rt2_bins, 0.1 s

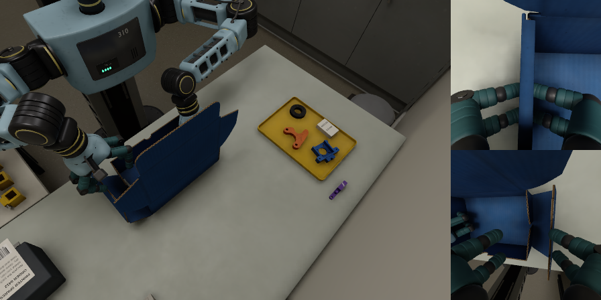R 473 -224 143, 16 23 -96, 3 -97 -23, 57, tips 19 -37 119, 19 36 119, -19 46 123, -19 -37 119. L 487 32 10, 40 2 -92, 5 -100 0, 3, tips 19 10 108, 19 -10 108, -19 -10 108, -19 9 108. Base. Camera 830 -255 739, -34 38 -86, 68 73 6

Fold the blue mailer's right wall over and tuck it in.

0 128 111 126 135 130 128 124 128 128 128 128 128 128 128 126 128 128 128 128 128 128 128 128 128 128 255 128 128 128 128 128 128 128 128 128 128 128 128 128 128 128
